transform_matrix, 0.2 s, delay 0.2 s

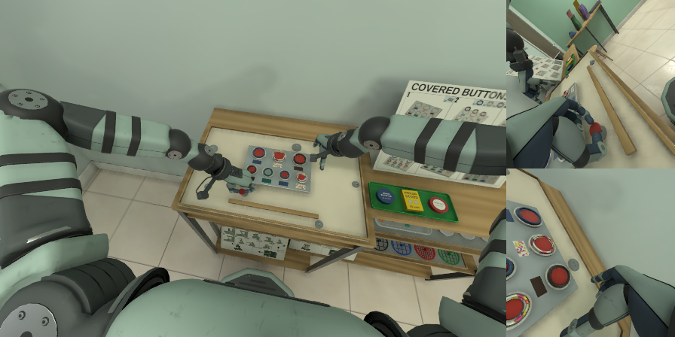R 563 -135 75, 0 -1 -100, 97 24 0, 58, tips 13 -10 103, 13 86 105, 5 36 62, -8 34 56. L 402 97 36, -1 -1 -100, -20 98 -1, 9, tips 15 -23 91, 16 -52 92, 5 -37 55, -8 -34 50. Base. Head 10 57. Camera 123 13 623, 53 9 -84, 17 -98 0
right matrix: -0.245 0.970 0.003 0.563 0.970 0.245 -0.007 -0.135 -0.007 0.001 -1.000 0.075; gripper: 0.058; thumb: 0.013 -0.010 0.103; index: 0.013 0.086 0.105; middle: 0.005 0.036 0.062; ring: -0.008 0.034 0.056
left matrix: -0.979 -0.204 -0.010 0.402 -0.204 0.979 -0.012 0.097 0.012 -0.010 -1.000 0.036; gripper: 0.009; thumb: 0.015 -0.023 0.091; index: 0.016 -0.052 0.092; middle: 0.005 -0.037 0.055; ring: -0.008 -0.034 0.050
base: 0.000 0.000 0.000
head: 0.174 0.996

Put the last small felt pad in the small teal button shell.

right matrix: -0.245 0.970 0.002 0.563 0.970 0.245 -0.006 -0.135 -0.006 0.001 -1.000 0.074; gripper: 0.059; index: 0.012 0.088 0.104; middle: 0.005 0.037 0.061; ring: -0.008 0.034 0.055
left matrix: -0.877 -0.480 -0.011 0.472 -0.480 0.877 -0.014 0.043 0.016 -0.007 -1.000 0.047; gripper: 0.000; thumb: 0.015 -0.030 0.088; index: 0.017 -0.045 0.089; middle: 0.005 -0.038 0.052; ring: -0.008 -0.035 0.048
